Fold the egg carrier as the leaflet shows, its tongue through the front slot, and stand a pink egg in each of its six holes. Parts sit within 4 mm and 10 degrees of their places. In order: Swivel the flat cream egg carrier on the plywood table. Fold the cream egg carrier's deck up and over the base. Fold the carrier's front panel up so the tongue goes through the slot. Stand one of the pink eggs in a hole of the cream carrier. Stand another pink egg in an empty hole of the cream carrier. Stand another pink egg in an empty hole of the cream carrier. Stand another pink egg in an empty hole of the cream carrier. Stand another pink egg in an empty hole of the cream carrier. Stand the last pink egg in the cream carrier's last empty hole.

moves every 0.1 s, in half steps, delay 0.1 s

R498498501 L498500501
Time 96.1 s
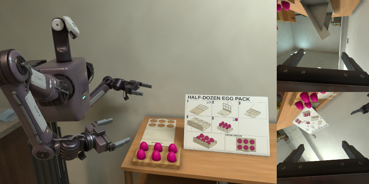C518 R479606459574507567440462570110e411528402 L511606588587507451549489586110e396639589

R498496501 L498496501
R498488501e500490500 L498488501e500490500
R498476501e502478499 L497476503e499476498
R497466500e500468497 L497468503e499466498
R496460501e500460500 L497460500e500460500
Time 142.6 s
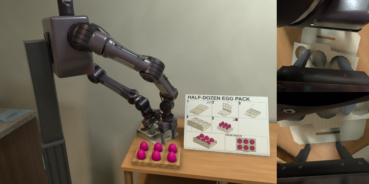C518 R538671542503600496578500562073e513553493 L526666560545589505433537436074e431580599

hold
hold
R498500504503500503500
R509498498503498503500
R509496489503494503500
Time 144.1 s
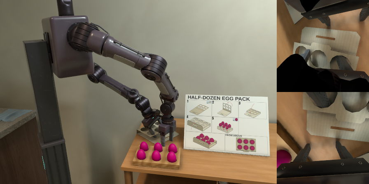C518 R535670534498600499563502578074e515549485 L526666560544590504433536435073e431580599

R494508508
R492506509
R492504509
R491504505
R488504505
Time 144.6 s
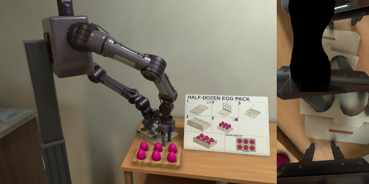C518 R534671536500600499563501577045e515550486 L526666560544590504433536435073e431580599

R487504506
R485502508
R487500506504498499500
R491496505508498493500
R491490505512498492500
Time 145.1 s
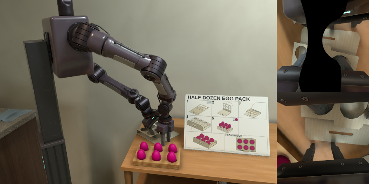C518 R533671537502600500564499577045e515550485 L526666560544590504433536435073e431580599

R490488506517500493500
R489486509521500497500 L498516501502498496500
R488486511525498502500
R488486513527498503500
R494486508527502503500
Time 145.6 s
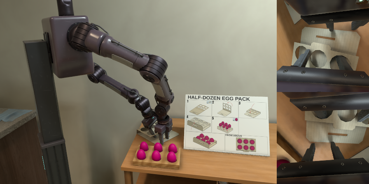C518 R531668538506598518564482575045e514548474 L526666560544589505433537435073e431580599

R494486511529504506500
R491486511528506508500
R489484515526510509500
R486486515525514513500
R488482513523516517500
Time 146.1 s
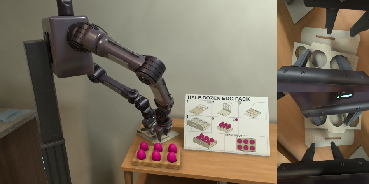C518 R529664542501591542570469564045e511547462 L526666560544589505433537435073e431580599

R489478512521518518500
R491484508517516517500
R492492507513512512500
R497496505509510511500
R497498505507506508500 L498516501502498499500
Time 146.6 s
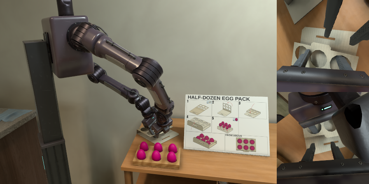C518 R526660545495582558583472547045e508548456 L526666560544589505433537435073e431580599

R495498507504502505500 L498518501500498500500
R494498505504500505500
R494498505504500505500 L498518501499498498500
R495498507505500503500
R494496508505500503500
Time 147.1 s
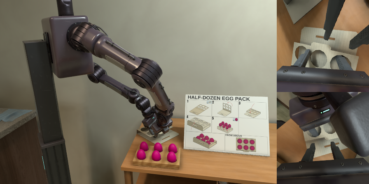C518 R525659546493579561585473545045e507549456 L526666560543590504432535435073e432580599

R492498509503500503500 L498516501500498497500
R492498509501500502500 L498516501502498496500
R492498509 L498516501503496495500
R492500509
R492502507 L498516501
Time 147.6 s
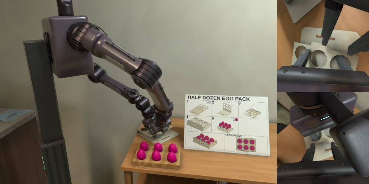C518 R523659548492578562585473545045e507550457 L526666560544590505433536435073e431580599

R497500503 L498516501502498496500
hold
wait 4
R500502500
hold
hold
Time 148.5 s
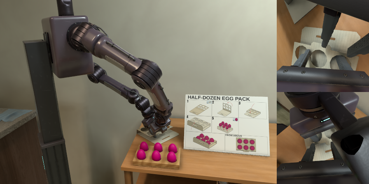C518 R523659549492578562585473545045e507550457 L526666560544590505433536435073e431580599

hold
R508504488487494498500e513488512
R516508476475488493500
R523508472471486491500 L498518501502498496500
R519512470471486494500
R522514470471488494500
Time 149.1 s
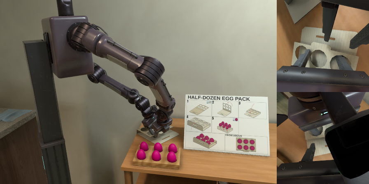C518 R526661544491588547580478556045e511547462 L526666560544589505433537435073e431580599

R522516473471488491500 L498520501
R522516473471486491500
R522516473469486492500
R520518477469486492500
R517520483472486492500
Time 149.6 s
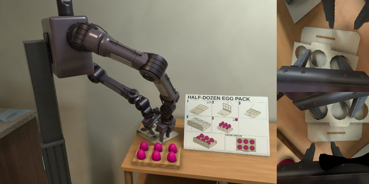C518 R532665537493597522572489569045e515546471 L526666560544590505433537435073e431580599

R512522489472488492500 L498520501503498495500
R507522496472490492500
R500518503483494496500
R497512505496498498500
R494506505
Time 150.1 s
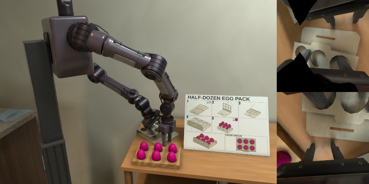C518 R535670535499600499564502577045e516549486 L526666560545589505433537435073e431580599

R491504508 L498520501
R489504512
R486504515
R485504516
R486502515
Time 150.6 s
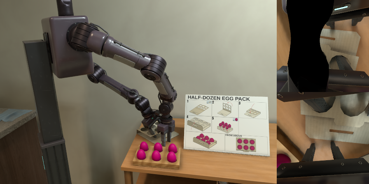C518 R534671536500600499564501577044e515550487 L526666560545589505433537435073e431580599

R489500509504498499500e503496503
R488498511507498496500e504492489
R486494512510506494500
R485494513513516491500
R482494516516524494500
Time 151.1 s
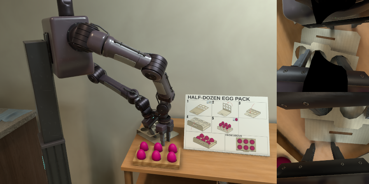C518 R533670537505600501566496575045e516549484 L526666560544589505433537435073e431580599

R482496516516528500500
R483496517518520503500
R485494516521508503500
R488492516526502509500
R489490515527500513500
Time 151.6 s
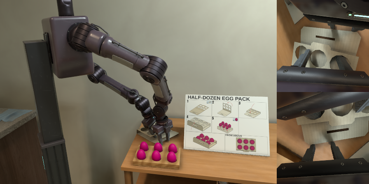C518 R532670538510599513579484559044e514549475 L526666560545589505433537436073e431580599

R489488515530500513500
R489484518532500512500
R487480519529502509500
R487480519527504506500
R489486518520502504500
